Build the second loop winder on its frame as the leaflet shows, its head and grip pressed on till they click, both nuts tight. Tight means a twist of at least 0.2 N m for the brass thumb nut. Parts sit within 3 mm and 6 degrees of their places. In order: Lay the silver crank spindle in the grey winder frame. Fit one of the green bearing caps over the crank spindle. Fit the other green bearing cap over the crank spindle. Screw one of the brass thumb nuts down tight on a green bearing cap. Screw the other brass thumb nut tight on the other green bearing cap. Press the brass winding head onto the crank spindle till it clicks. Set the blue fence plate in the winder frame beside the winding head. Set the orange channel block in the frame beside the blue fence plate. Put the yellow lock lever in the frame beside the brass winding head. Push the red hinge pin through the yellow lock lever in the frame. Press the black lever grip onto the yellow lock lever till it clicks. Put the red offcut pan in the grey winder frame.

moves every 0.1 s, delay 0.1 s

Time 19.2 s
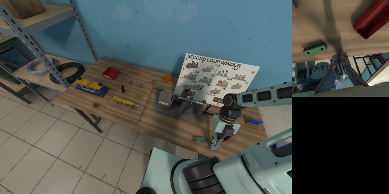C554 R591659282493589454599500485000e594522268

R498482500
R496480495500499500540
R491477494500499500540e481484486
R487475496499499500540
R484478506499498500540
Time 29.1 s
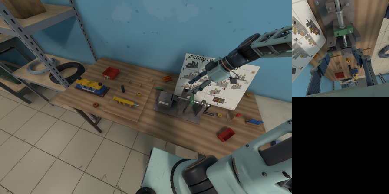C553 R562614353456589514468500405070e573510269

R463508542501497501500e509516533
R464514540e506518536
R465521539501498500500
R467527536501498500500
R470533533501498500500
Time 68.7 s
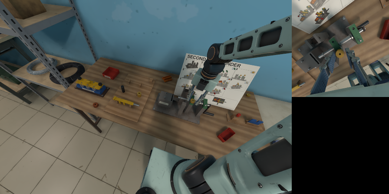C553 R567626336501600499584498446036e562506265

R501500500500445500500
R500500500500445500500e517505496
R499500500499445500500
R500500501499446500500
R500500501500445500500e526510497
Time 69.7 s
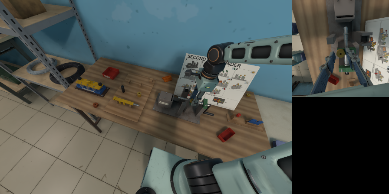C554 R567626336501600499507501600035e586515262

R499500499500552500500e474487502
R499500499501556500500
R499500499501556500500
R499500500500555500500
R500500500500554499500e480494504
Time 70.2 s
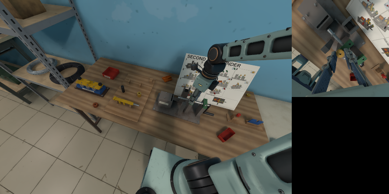C553 R567626336500600499581500559026e573509263

R500500500500555499500
R500500500501554499500
R500500500501554499500
R500500500501555499500
R501500500500555499500e492498502
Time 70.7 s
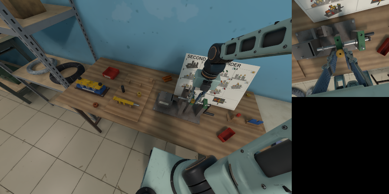C553 R567625336500600499592499460026e563506265

R501500500500554499500
R501500499500555499500
R501500499500556499500
R501500499501556499500
R502501499501555499500
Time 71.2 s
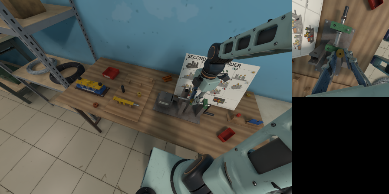C554 R567626336500600499511499401026e558505266

R500500500500498500500
hold
hold
hold
hold
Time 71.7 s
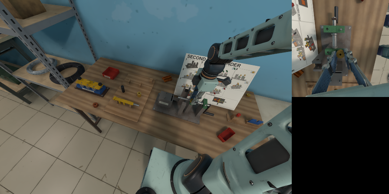C553 R567626337501600500493500400024e557505266

R499500500499503500500
R499500500500506500500
hold
hold
R499500500500504500500
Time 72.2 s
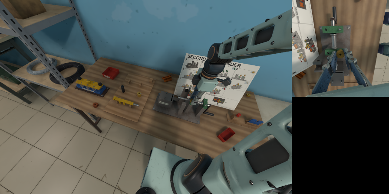C553 R567626337501600499488500401024e556505266

R499500500500506500500
hold
hold
R499500500500506501500
R499500500500510501500
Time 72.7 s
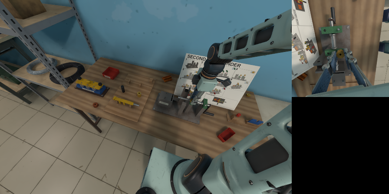C553 R567626337501600499482500402024e556505266

R499500500500507500500
hold
hold
R499500500500511500500
R499500500500519500500
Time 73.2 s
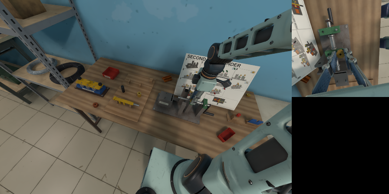C553 R567626337501600499472499404024e556505266

R499500500500514500500
hold
hold
R499500500500502500512
hold
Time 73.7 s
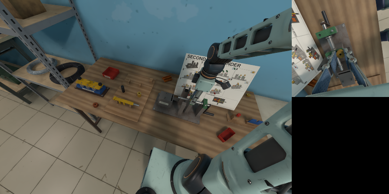C553 R567626337501600499458499409024e556505267

hold
hold
R501499500
R501494500
R502487500
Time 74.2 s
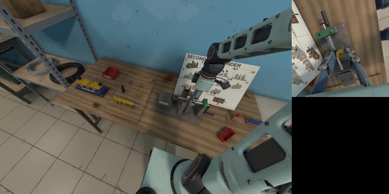C554 R567625337501600499457499410036e556505267

R508482499501502500500
R517480500502504500500
R534481501502508499500
R550482501504512499510
R557487501505514499500
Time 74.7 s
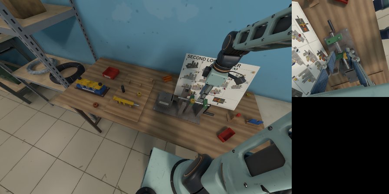C553 R578615337502600502449503414036e553503262

R560490502505515499500
R559493503506516499500e521504502
R559495504507517499500
R560497504507518499500
R558500506507519500500
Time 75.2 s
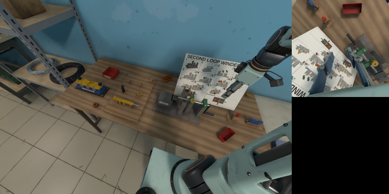C553 R610611338505599513425512434046e562505263

R559502506508519500500
R559504506509519500500
R559506508509520501500
R557509510509519502500
R558512512509519502500e536522507
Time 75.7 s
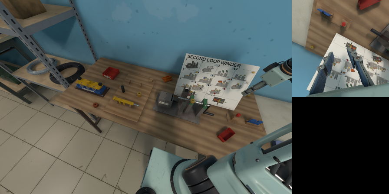C553 R643613342509597525407517468046e578512267

R556515512509519503500
R554519515510519503500
R552523517510518503500
R548527519509517503500
R544531521509516503500
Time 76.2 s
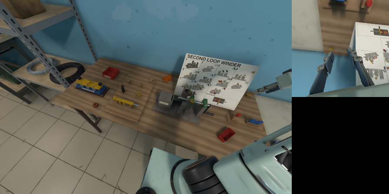C554 R673623349513592536401512505046e598526272

R540538525508515504500
R533541526508513504500
R525541525507511503500
R518538523506509502500
R510529519505507501500
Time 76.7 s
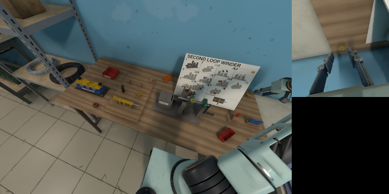C553 R692643362516588545405502530046e613550281

R505520513503504500500
R501509507501502500500
hold
hold
hold
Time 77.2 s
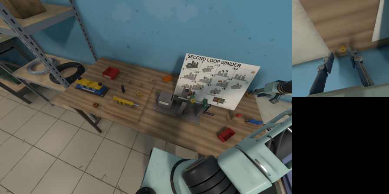C554 R694651366517587546407500536046e616560285

hold
hold
hold
R499500501
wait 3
R499502502
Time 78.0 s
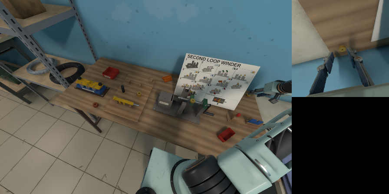C553 R694651366517587546407500536046e615560286

R498504506501499500500
R498508509
R500511509500499499500
R501514509500499499500
R501515507
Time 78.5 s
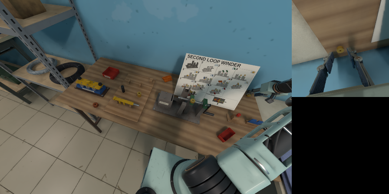C554 R694655370517586547406500534046e616563287

R502512505
R501508503
R501504501
hold
R500500500
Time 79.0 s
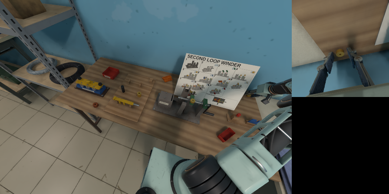C553 R694659372517586547406500534046e616569289

R500499500500500500460
R500499500500500500460
R500500500500500500460
R500500500500500500467
hold
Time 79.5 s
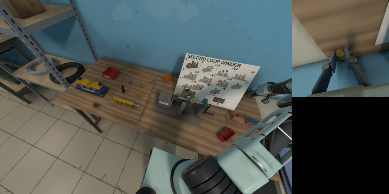C553 R694659372517586547406500534026e616568289

hold
hold
hold
R500493499
R499484497500499500500e500489494
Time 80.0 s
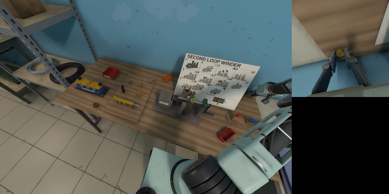C554 R694659372517586547406500534025e616568289

R495472490498495500500e499480489
R490463483497491500500
R483457478496488500500
R476456475495485500500
R470458474494483500500
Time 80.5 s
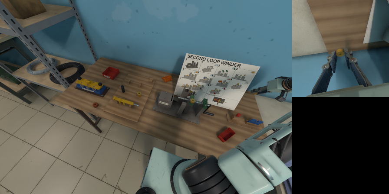C553 R688641364511588546402502520025e614555283

R465460474494481501500
R460465476494479501500
R456470477495478501500
R453475479496478502500e485473480
R450477479497477502500e484475480
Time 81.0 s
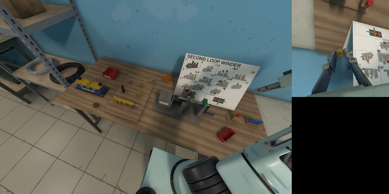C554 R667622351496592539402503482025e605534272

R449482480497477503500e483479483
R446485482498476503500
R445488483499476503500
R444491484500476504500
R443495485501477505500
